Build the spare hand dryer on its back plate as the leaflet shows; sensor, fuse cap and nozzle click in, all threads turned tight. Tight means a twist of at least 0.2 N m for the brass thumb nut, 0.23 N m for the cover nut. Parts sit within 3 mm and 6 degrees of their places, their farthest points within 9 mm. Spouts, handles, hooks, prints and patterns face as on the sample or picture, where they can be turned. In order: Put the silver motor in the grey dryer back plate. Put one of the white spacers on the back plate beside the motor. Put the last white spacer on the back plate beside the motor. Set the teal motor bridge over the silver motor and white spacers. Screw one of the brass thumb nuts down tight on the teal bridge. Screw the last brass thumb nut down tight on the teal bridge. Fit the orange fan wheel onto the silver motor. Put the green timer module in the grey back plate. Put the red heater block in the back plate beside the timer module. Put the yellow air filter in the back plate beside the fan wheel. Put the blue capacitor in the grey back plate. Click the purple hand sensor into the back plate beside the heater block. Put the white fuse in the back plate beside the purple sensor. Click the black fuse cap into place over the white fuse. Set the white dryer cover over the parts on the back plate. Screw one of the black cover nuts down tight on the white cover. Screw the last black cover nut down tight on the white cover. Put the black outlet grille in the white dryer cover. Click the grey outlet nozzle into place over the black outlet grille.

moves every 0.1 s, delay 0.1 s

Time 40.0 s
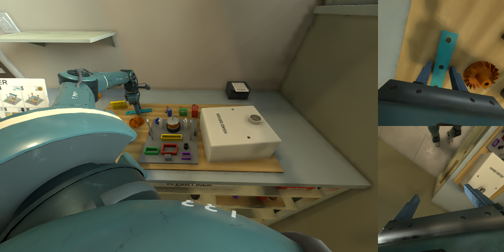C543 R588518275500600500425500566110e594480202 L422621410500600499520499402034e420546338 E542543

L500501500
hold
hold
L504489497500501500500
L510478493501502500500
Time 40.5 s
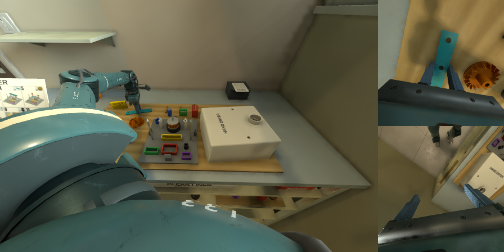C543 R588518275500600500425500566110e594480202 L422621410500600499520499402032e419545337 E542543

L521470486501503500500
L532469478500504500500
L539471474499504500500
L541475472499504500500
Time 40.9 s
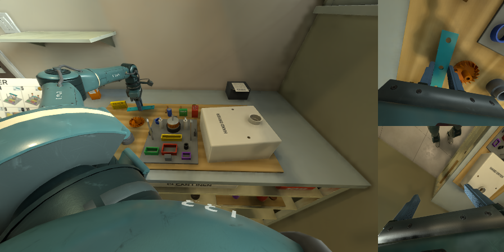C543 R588518275500600500425500566110e594480202 L432608403500600500515501401032e411542331 E542543

L542478471500505500500
L543480470500505499500
L543481470499504499500
L543481470499504500500
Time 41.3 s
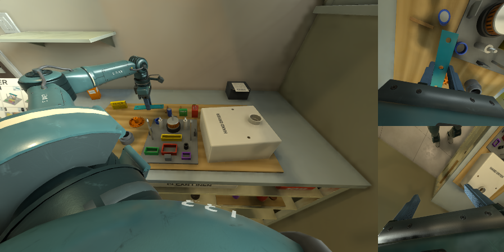C543 R588518275500600500425500566110e594480202 L448600392500600501509501400032e408542329 E542543

L544481470499505500500
L544482470499505500500
L542486472499504499500
L538491475500504499500
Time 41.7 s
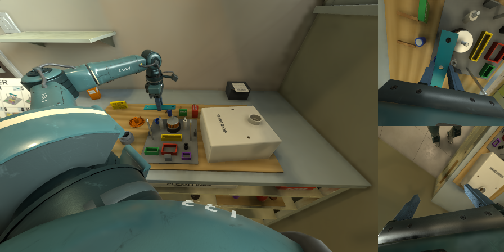C543 R588518275500600500425500566110e594480202 L468591378499600500502500400032e411541332 E542543

Re500500501 L528500481500503500500e509495507
L518506487499502500500
L509508494
L503508497
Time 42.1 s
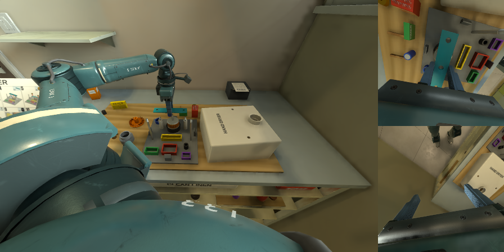C543 R588518275500600500425500566110e594480202 L478591372500600500499500400032e414539334 E542543

L500505500
hold
L500500500
hold
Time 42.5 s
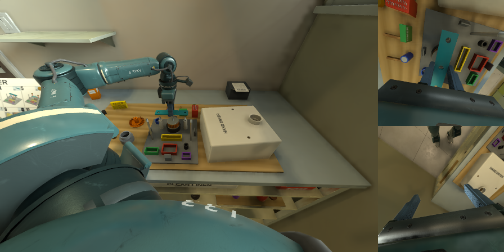C543 R588518275500600500425500566110e594480202 L479593371500600500498500400032e414540334 E542543

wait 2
L501502500
L501504500
L501506500
L500507500
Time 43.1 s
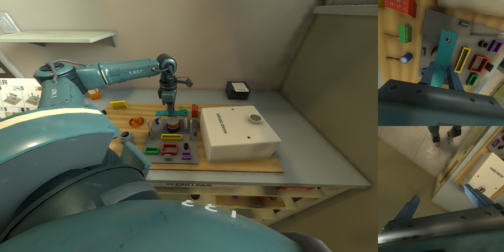C543 R588518275500600500425500566110e594480202 L480595371500600500498500400032e415540334 E542543

L500508500
L500509500
L500509500501501500500
L500508500
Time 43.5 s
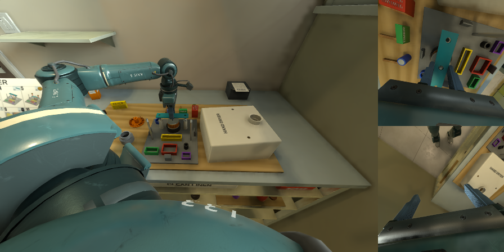C543 R588518275500600500425500566110e594480202 L480599371500600500498500400032e415540334 E542543

L500510500500500500500
L500512500
L500512500
L500510500
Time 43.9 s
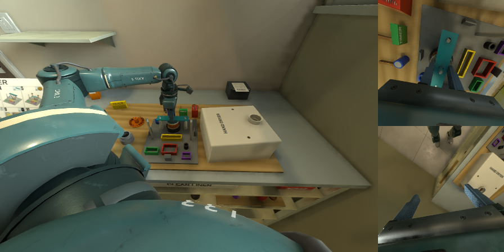C543 R588518275500600500425500566110e594480202 L480603371500600500498500400032e415541334 E542543

hold
L500502500
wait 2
L500502500500500500510
hold
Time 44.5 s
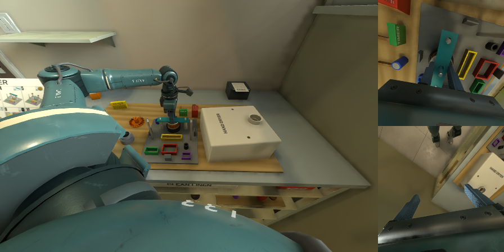C543 R588518275500600500425500566110e594480202 L480604371500600500498500400032e415541335 E542543

hold
hold
L500495500500499499500
L500485501500496499500
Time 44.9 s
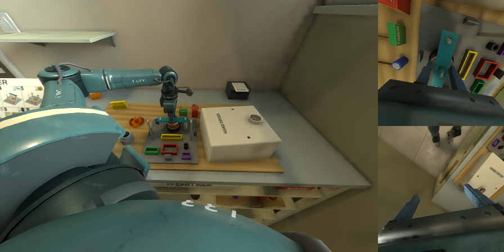C543 R588518275500600500425500566110e594480202 L480605371500600500498500400042e415541335 E542543

L503474505500491498500
L506469510500486496500
L510471517500482495503
L514478525501481495500
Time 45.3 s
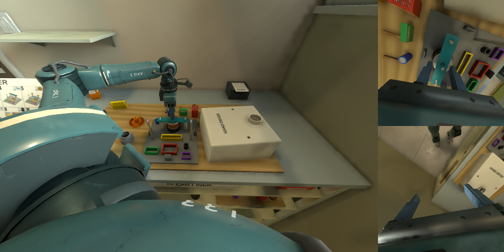C543 R588518275500600500425500566110e594480202 L481596373503600500510500400042e415540334 E542543

L517486530501482495500
L519493533502482495500e519492511
L519499534502482496500
L519503534502482496500
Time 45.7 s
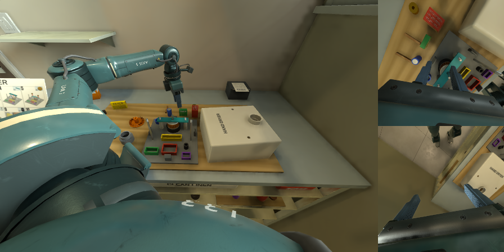C543 R588518275500600500425500566110e594480202 L488589387510599504540500408045e424537340 E542543

L519506534503482496500
L519507534504481495500
L519508533504481495500
L519509533503482496500
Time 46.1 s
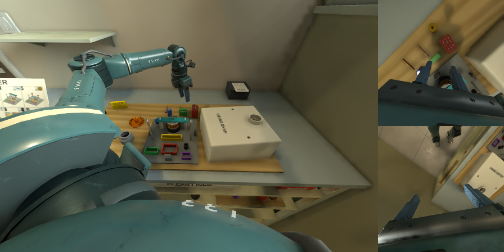C543 R588518275500600500425500566110e594480202 L496591401514598511563500422045e434537345 E542543

L519511533503482497500
L518513532504482497500
L517517530505482497500
L515522527505482497500
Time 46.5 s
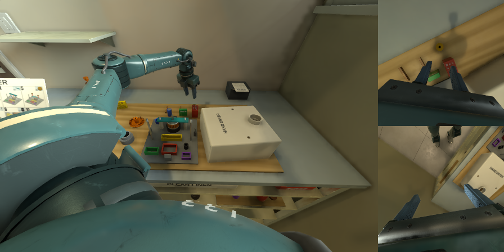C543 R588518275500600500425500566110e594480202 L503595414515597519579499439045e444538348 E542543

L513526523505482498500
L510529517504483498500
L506527510504486498500
L502521505503490499500
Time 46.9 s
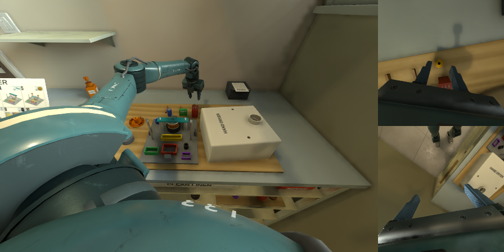C543 R588518275500600500425500566110e594480202 L509607424512595529593499464045e457544350 E542543

L501515502502494500500
L501511501501497500500
L500507500
L499503500
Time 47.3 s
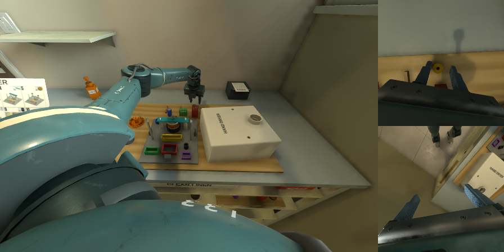C543 R588518275500600500425500566110e594480202 L509613425510594532596500472045e458546350 E542543

hold
hold
hold
hold
L499501499500496500500
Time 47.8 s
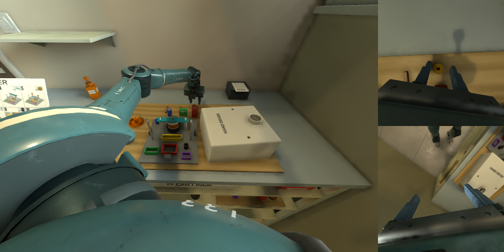C543 R588518275500600500425500566110e594480202 L509613425510594532596500472045e458546350 E542543

L498502499500492500500
L498503499500489500500
L498504499500487500500e505496500
L497507499500488500500
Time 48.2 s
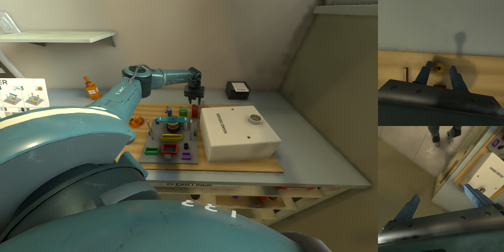C543 R588518275500600500425500566110e594480202 L508614425505594534599500487045e459546350 E542543

L498509499500491500500
L499511499500495500500
L500510500500498500477
L499507500500500500500
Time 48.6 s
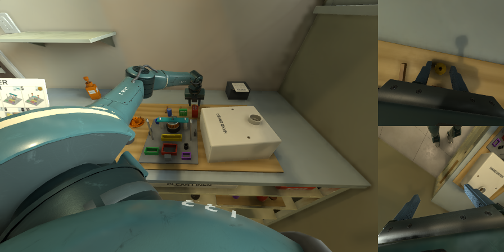C543 R588518275500600500425500566110e594480202 L508618424502594534600500496040e461547350 E542543

L500503500
hold
hold
hold
L500487500500498500494
